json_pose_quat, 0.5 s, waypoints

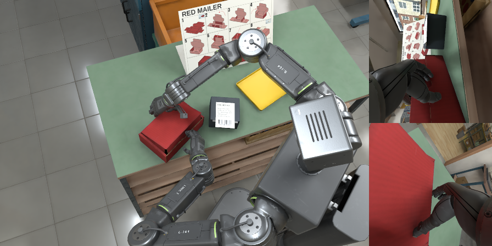R 567 -56 82, -1 -39 -92, 67 68 -30, 81, tips 15 -11 103, 17 84 105, 3 89 105, -11 90 102, -23 88 86. L 419 -3 67, 70 -2 -71, -15 97 -18, 40, tips 13 -13 105, 18 -66 105, 3 -65 105, -11 -67 102, -24 -68 92. Base. Camera 165 423 1246, 24 -37 -90, -81 -58 2
{"right": {"position": [0.567, -0.056, 0.082], "rotation": [0.068, 0.354, 0.914, -0.188], "gripper": 0.081, "thumb": [0.015, -0.011, 0.103], "index": [0.017, 0.084, 0.105], "middle": [0.003, 0.089, 0.105], "ring": [-0.011, 0.090, 0.102], "little": [-0.023, 0.088, 0.086]}, "left": {"position": [0.419, -0.003, 0.067], "rotation": [0.375, -0.106, 0.919, -0.057], "gripper": 0.040, "thumb": [0.013, -0.013, 0.105], "index": [0.018, -0.066, 0.105], "middle": [0.003, -0.065, 0.105], "ring": [-0.011, -0.067, 0.102], "little": [-0.024, -0.068, 0.092]}, "base": [0.000, 0.000, 0.000]}

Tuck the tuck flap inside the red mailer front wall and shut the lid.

{"right": {"position": [0.562, -0.061, 0.075], "rotation": [0.180, 0.414, 0.881, -0.142], "thumb": [0.021, -0.009, 0.103], "index": [0.018, 0.089, 0.104], "middle": [0.003, 0.090, 0.105]}, "left": {"position": [0.413, -0.026, 0.040], "rotation": [0.383, -0.101, 0.916, -0.066], "index": [0.017, -0.065, 0.105], "middle": [0.003, -0.066, 0.105], "ring": [-0.011, -0.066, 0.102], "little": [-0.024, -0.068, 0.091]}}
